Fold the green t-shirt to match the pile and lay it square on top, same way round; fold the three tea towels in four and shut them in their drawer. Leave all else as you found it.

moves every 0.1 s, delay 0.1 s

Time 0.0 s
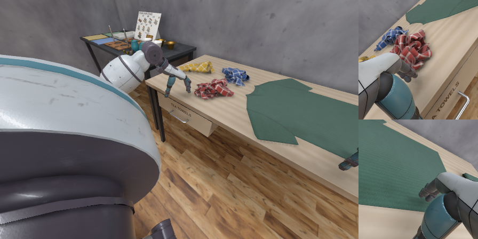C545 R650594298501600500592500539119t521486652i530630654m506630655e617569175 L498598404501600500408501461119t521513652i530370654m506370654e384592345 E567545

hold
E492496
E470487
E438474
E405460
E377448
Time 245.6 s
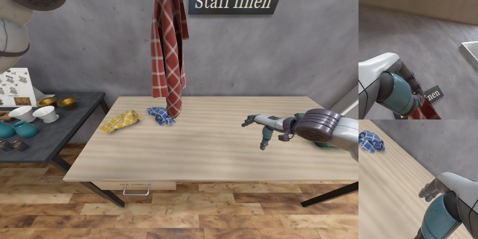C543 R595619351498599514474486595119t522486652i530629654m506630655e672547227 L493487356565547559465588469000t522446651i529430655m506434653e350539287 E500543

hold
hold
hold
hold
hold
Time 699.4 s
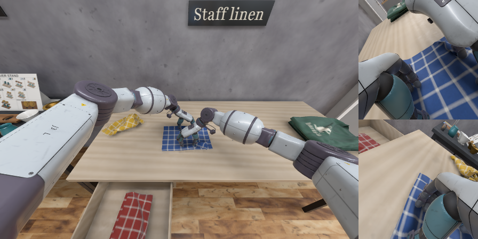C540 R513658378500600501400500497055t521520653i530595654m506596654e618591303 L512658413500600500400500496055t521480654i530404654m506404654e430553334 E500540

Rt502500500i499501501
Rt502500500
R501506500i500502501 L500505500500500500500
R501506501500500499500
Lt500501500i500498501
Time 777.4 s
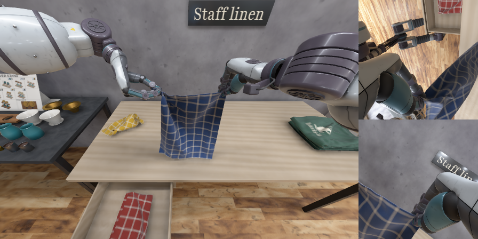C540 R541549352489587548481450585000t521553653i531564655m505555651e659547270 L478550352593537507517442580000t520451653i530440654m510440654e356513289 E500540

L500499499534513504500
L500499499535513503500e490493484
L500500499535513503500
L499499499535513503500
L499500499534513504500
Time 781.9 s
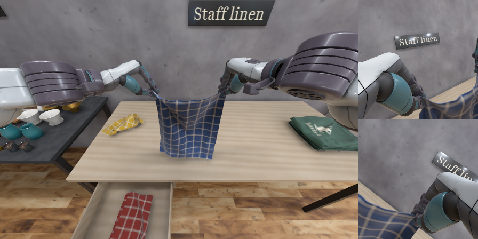C540 R541549352489587548481450585000t521553653i531564655m505555651e659548270 L476549351554576536475555420000t519451653i530440654m511438654e336525260 E500540

L500499499504495513500
L501500499504495514500
L501499499504494513500
L501499499503495512500
L501500499503495511500
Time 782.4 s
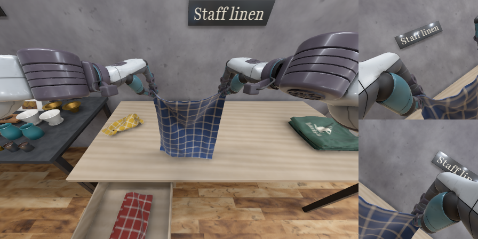C540 R541549352489587548481450585000t521553653i531564655m505555651e659548270 L475549351531583546470554421000t519451653i530440654m511438654e341518266 E500540

L500500499502496509500
L500500500502497507500
hold
hold
hold
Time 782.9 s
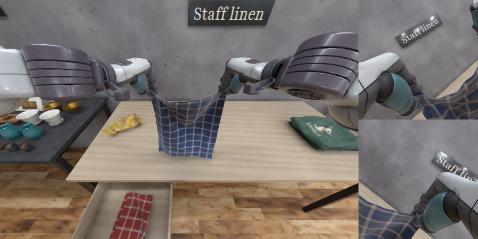C540 R541549352489587548481450585000t521553653i531564655m505555651e659548270 L475550351521585549468553422000t519451653i530440654m511438654e343514270 E500540

hold
hold
hold
hold
hold
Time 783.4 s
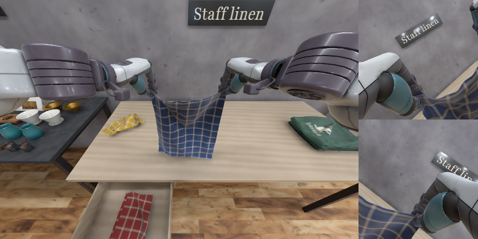C540 R541549352489587548481450585000t521553653i531564655m505555651e659548270 L475550351521585549468553422000t519451653i530440654m511438654e343514270 E500540

hold
hold
hold
hold
R502504503501501500500 L497504503500500501500
R504509507 L494509507
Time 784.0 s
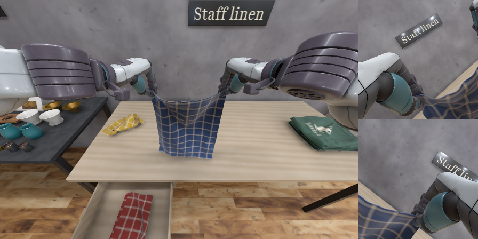C540 R541550352489587549482450585000t521553653i531564655m505555651e659548269 L474550352520585549468553422000t519451653i530440654m511438654e343514270 E500540

R505513512 L494513513500499501500
R504515517 L496515518
R502516523 L499516523e505502510
R500517528 L500516527
R499516528 L501516529
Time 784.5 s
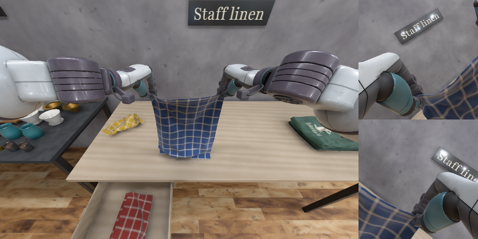C540 R542558362490587549482450585000t521553653i531564655m505555651e658552271 L473558362519585549468553421000t519451653i530440654m511438654e345517274 E500540

R499516528 L500516528
R500515527 L500515527
R500514527e494506509 L499514527
R501515527e494505509 L499515527
R500515527 L500515527
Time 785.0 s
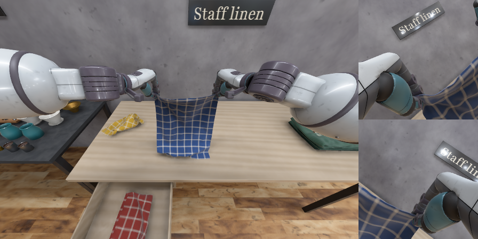C540 R542565377490587549482450585000t521553653i531564655m505555651e654557276 L472566377519585549468553421000t519451653i530440654m511438654e349520281 E500540

R500517527 L500517526e508505513
R500516527 L499516526
R500517526 L499517526
R501518525 L499518526
R500518524 L500519525
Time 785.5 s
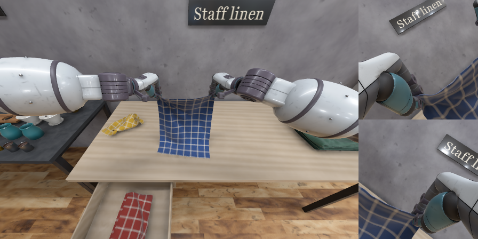C540 R542575392490587549482450585000t521553653i531564655m505555651e650562281 L472575391519585549468552421000t519451653i530440654m511438654e353524289 E500540

R500519524 L500519524
R500520524e492508509 L499520524e510508512
R500519525e492507509 L500520524
R501519524e491508509 L499519524
R500520524e490510509 L500520524
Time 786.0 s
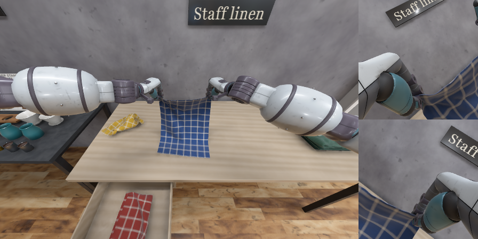C540 R542585405490587549482450585000t521553653i531564655m505555651e645567286 L472586404519585549468553421000t519451653i530440654m511438654e358529296 E500540

R501520524e490510509 L499520524
R500521524e490510509 L500520524e509520511
R500521524e489510509 L500520524e508526510
R500519524e488509509 L500520524e508529509
R500519524e488509509 L500520523e508532509
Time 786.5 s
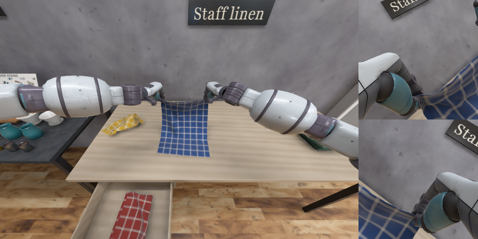C540 R542596418490587549482450585000t521553653i531564655m505555651e639572292 L472597418519585549468552421000t519451653i530440654m511438654e364540302 E500540

R500520524e488510510 L499521523e509535507
R500521523e488510510 L499520524e511532507
R501520523 L500520524e512530508
R501521523 L500520523e513527508
R500521523 L500521523e513530506
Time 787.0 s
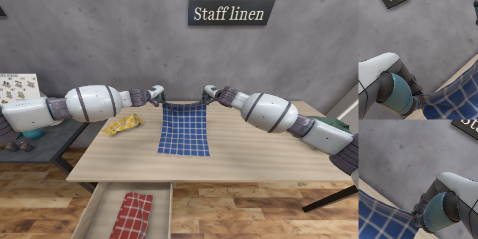C540 R542607431490587549482450585000t521553653i531564655m505555651e633576297 L472608431519585548468552421000t519451653i530440654m511438654e370555306 E500540

R500520524 L500520524e515528507
R500520524 L499522523e516528507
R500520523 L499520523e516526506
R500520523 L500521523e518526506
R501521523 L500520523e519524507
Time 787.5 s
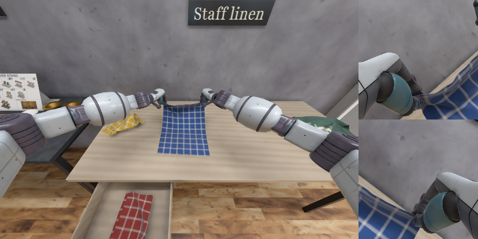C540 R542618444490587549482450585000t521553653i531564655m505555651e624580303 L472619443519585549468552421000t519451653i530440654m511438654e379568310 E500540

R500521522 L500521522e520524507
R500519520 L500520520501500501500e519519506
R500515518 L500516518e517512507
R500512513 L500511513e513509505
R501509508 L500508509e510509503
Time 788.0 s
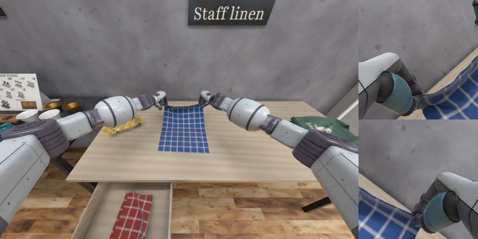C540 R542628454490587549482450585000t521553653i531564655m505555651e615583308 L472629453519585549468552421000t519451653i530440654m511438654e388576314 E500540

R500502505 L500502505
R500501501
L500501499
hold
hold
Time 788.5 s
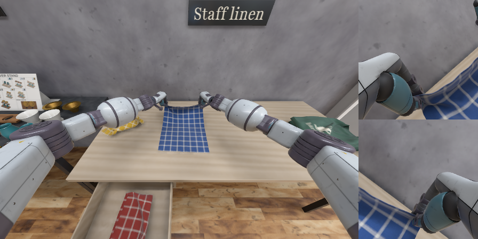C540 R542629455490586549482450585000t521553653i531564655m505555651e614584309 L472629455519585549468553421000t519451653i530440654m511438654e389577314 E500540

hold
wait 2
R500499495 L500499495
R501498489 L500499490
R501498483 L499498485
R500498479 L499496481
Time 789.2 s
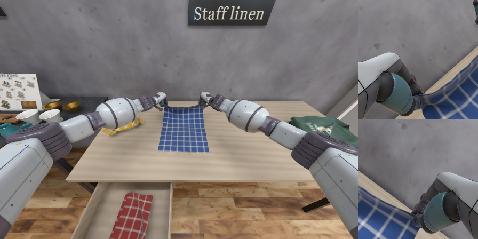C540 R543628451490586549482450585000t521553653i531564655m505555651e617585306 L472629451519585549468553421000t519451653i530440654m511438654e386579312 E500540

R500498476 L500497478500500499500
R501499474 L500500476
R501500473e517502485 L501500476e486512485
R500500474e517501486 L500500476e487515483
R500500474e515502486 L500500476e487513484
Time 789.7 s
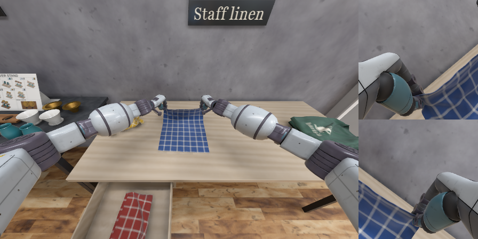C540 R543628437490586550482449584000t521553653i531564655m505555651e626587298 L472628438519585549469553421000t519451653i530440654m511438654e378585304 E500540

R500501474e514503485 L499501475e487509485
R501501474e514503485 L500501475e487507485
R500503473e513503485 L500503475e488508485
R500505473 L500505476e490515483
R499504474 L500505476500501500500e494523480
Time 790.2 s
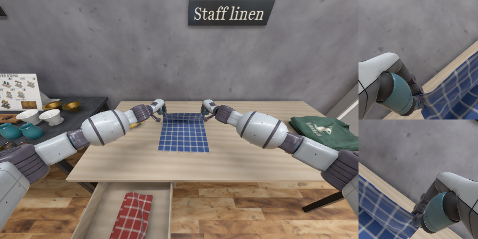C540 R543629423490586549482449584000t521553653i531564655m505555651e634589289 L471629425520585550469553421000t519451653i530440654m511438654e372590295 E500540

R500506474 L500506475e496528477
R499505475 L500505475e499530476
R500506475 L500506475e501532475
R499506474 L500506476e503532474
R500507474 L500507476e505532473
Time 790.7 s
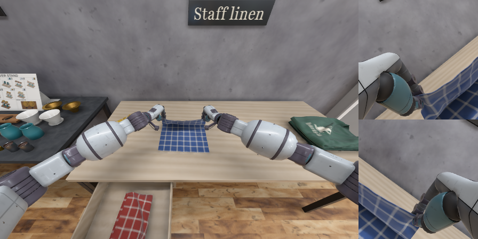C540 R543632409490586549482450584000t521553653i531564655m505555651e639591281 L471632412520585549468553421000t519451653i530440654m511438654e371606282 E500540

R500507474 L500507476e507532473
R500508475 L500509475e508533471
R500509475 L500509475e510533470
R499510475 L500509476e513532470
R499510475 L500510476e514531469
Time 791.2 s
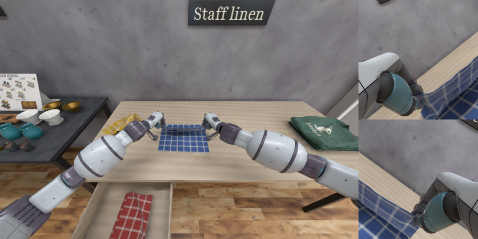C540 R543636395490586549482450584000t521553653i531564655m505555651e644593273 L471636398520585549468553421000t519451653i530440654m511438654e375624266 E500540

R499510476 L500511477e516530469
R500511476 L499512477e516528469
R500512477 L500512477e517527468
R500513477 L500513477e518525468
R499514477 L500514478e519523468
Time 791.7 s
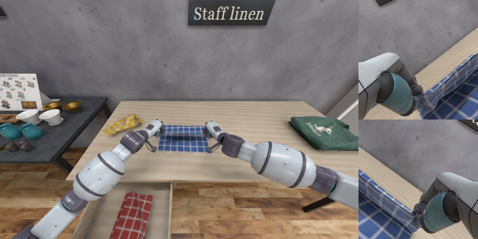C540 R543642382490586549482450585000t521553653i531564655m505555651e647596265 L470643386520585549468553421000t519451653i530440654m511438654e384638249 E500540

R499515477 L500515479e519521468
R500516479 L500516479e518519468
R500516480 L500516480e517516470
R500516482 L500515482e515513473
R500514485 L499514485e512510477
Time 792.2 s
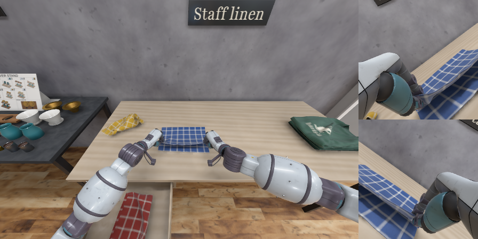C540 R543651371490586549482450585000t521553653i531564655m505555651e649599258 L470651375520585549468553421000t519451653i530440654m511438654e392647233 E500540

R499511489 L500512489e509507483
R499508493 L500508493e507505489
R499504497
R500502499 L500501499
hold
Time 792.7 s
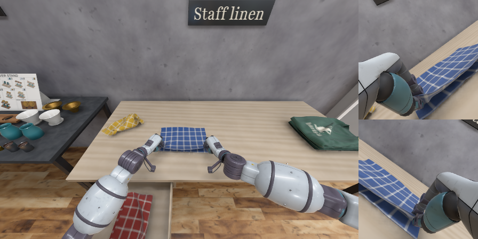C540 R542654367490586549482450585000t521553653i531564655m505555651e649600255 L470655371520585549468553421000t519451653i530440654m511438654e395649227 E500540

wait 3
R500500498 L500500501
R500500496 L500500502
R500500495
R500500496 L500500501t508462481i498525487
R500500498t504527488i498481492m501499499 L501500502t506471487i498516492m496509495
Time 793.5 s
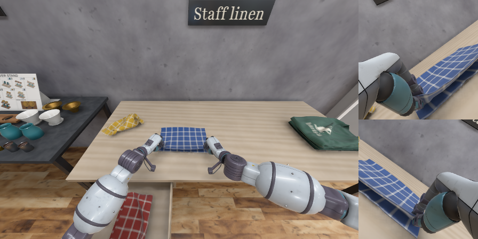C540 R542654366490587549482450585000t521553653i531564655m505555651e649600254 L470655372520585549468553421000t519451653i530440654m511438654e395649228 E500540

R500499500t502513496i499490496m501503502 L501499502t504486496i499502499m496503498
R500499501t501497500i500502499m500511503 Lt503501500i499491501m498495500
R500499502t500499501i500498499m500508504 L499500501t504500500i498494500m499497499
Rt499495500i499499498m500513504 L501499501t504504500i499492499m499494499
R499499501i499496498m501509503 L501499502t503502501i499496500m499497500
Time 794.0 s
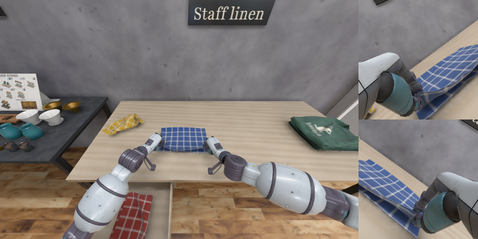C540 R542654366490586549482450585000t522551654i530568656m505563654e649600255 L470654372520585549468553421000t520451653i530433655m506434654e395649229 E500540

Rt499494499i500502497m501508500 Lt502505501i499494500m499495501
R500500502t500497500i500501499m500500499 L500499501t500503500i500498500
R500499502t500495500i500505499m500501499 L500499501t499505500i501496500m500495500
Rt500495500i500507501m500504500 L500499501t499507500i501494501m500493500
Rt500492500i500509501m500508500 Lt499510500i500491501m500490500
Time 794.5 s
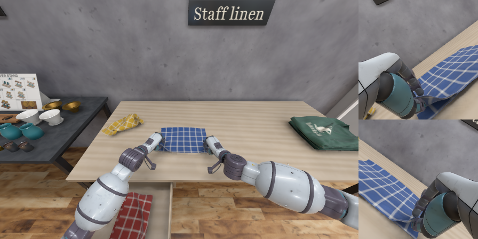C540 R542654367490587549482450585006t521544653i530570653m506571654e649600255 L470654373520585549468553421011t522458654i530426654m505427655e396649230 E500540

Rt500491500i500510501m500510500 Lt500509500i500491500m500491500
Rt500491500i500509501m500510500
hold
Ri500503500
Lm500499500
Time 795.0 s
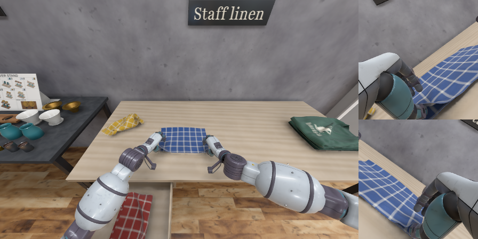C540 R542654367490586549482450585031t521532653i530583655m506584654e649600255 L470654373520585549468553421031t522467654i530416655m505416655e396649230 E500540

hold
R501498495 L499498495
R502496489 L497496489
R503492483 L495492482
R504489479 L493489479
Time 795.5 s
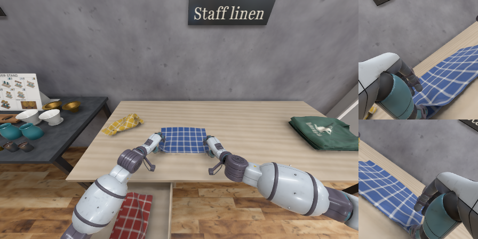C540 R543652362490587549482450585032t521532653i530584654m506585654e651598252 L469652369520585549468553421032t521468654i530416655m505416655e393649226 E500540

R506487477499498500500 L490487476e489496480
R508485476497495499500 L488485476
R509482477496494499500 L488483477
R509480480496493499500e518465490 L489481480499500500500
R508481487495491498500e517463494 L490480485497498500500
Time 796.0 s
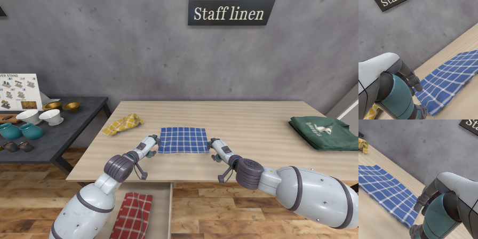C540 R547643350487589544474454585032t521532653i530584654m506585654e660585246 L463643357520585549468553421032t522468654i530416655m505415655e386645217 E500540

R508480494494489498500 L492478491495496501500
R507481497493487497500 L493478496494495502500e493496517
R507480498493486497500 L492476498493494503500e485490526
R506480499493487497500 L490474500492494503500e485489530
R505479500493487497500 L489474501493494502500e484486532
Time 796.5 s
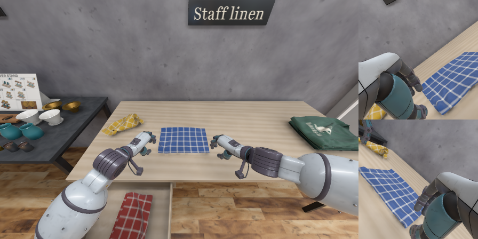C540 R550633347484594531453465581032t521532653i530584654m506585654e665568245 L458631353513590541475543413032t522468654i530416655m505415655e381642225 E500540

R503482500493488498500 L490476502493495502500e480482532
R502484501494490498500 L491478502494496502500e485484530
R501487502496492499500 L493482503496497501500
R500492501497494499500 L496489502497498501500
hold
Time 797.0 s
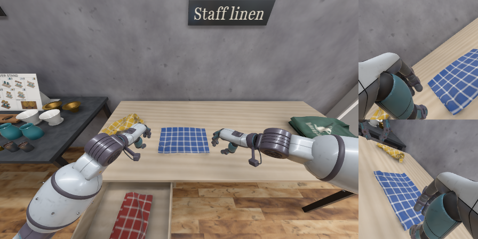C540 R551626347484596521439474574032t521532653i530584654m506585654e666560247 L454621354508594534480535408032t522468654i530416655m505415655e375635238 E500540

R500498500499499500500 L500498500499499500500
L500500500
hold
hold
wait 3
L502501501499500499500
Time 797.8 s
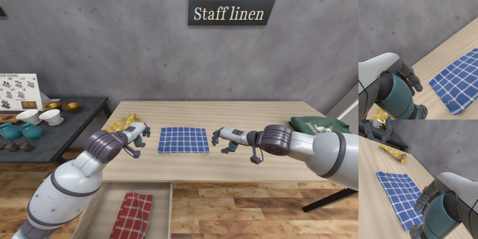C540 R551625347484597520438474574032t521532653i530584654m506585654e666560247 L454620354508594533481534408032t522468654i530416655m505415655e376635239 E500540

L503501502499499497500e501500502
L504502503498498495500e500499503
L505502503498497494500e500499504
L507502504497497493500e502500506
L508502505496497492500e502500507
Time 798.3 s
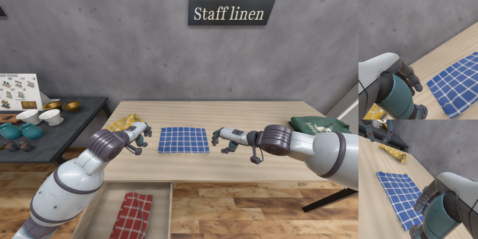C540 R551625347484597520438474574032t521532653i530584654m506585654e666560247 L457621355515594530488532406032t522468654i530416655m505415655e376635241 E500540

L509502506496496491500e502499507
L510503506495495490500e502499508
L511502507495495489500e503499509
L512502507494494488500e503499510
L513502508493494487500e503499511
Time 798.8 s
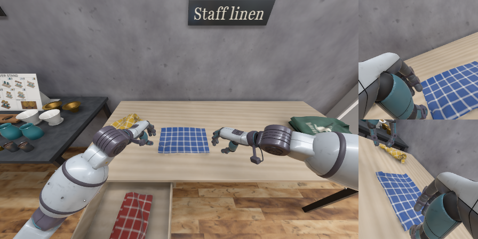C540 R551625347484597520438474574032t521532653i530584654m506585654e666560247 L463623358531592523502523403032t522468654i530416655m505415655e378635246 E500540

L514503509492493486500e503498512
L515503510492492485500e504498512
L515501511491491484500e504498513
L516501511490491484500e504498514
L516501512489490484500e504497515
